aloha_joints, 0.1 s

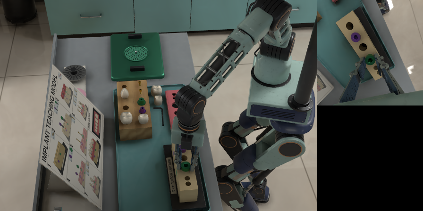R joints -79 35 -21 88 14 60 141, 272 488 108, 1 0 -100, -100 -5 -1, 29. Torso joints 331. Camera 155 1427 1318, 15 -69 -71, -98 -21 0
[-1.374, 0.604, -0.375, 1.534, 0.239, 1.042, 2.463, 0.21, 0.331]

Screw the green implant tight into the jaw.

[-1.381, 0.603, -0.381, 1.534, 0.243, 1.043, 2.495, 0.00, 0.331]
